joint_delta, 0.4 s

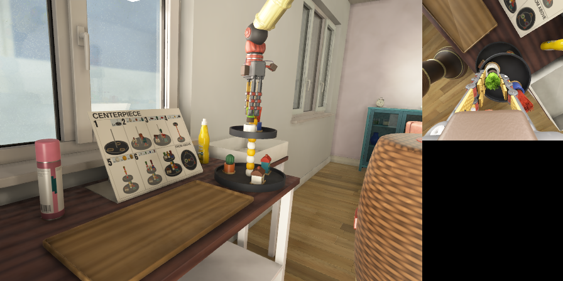R joints 29 24 26 76 1 53 -81, 606 -310 297, 0 1 -100, 79 -61 0, 34. Torso joints 328. Base. Camera 198 611 361, 53 -83 -19, -84 -54 4

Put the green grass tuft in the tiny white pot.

R498508508502500483501498
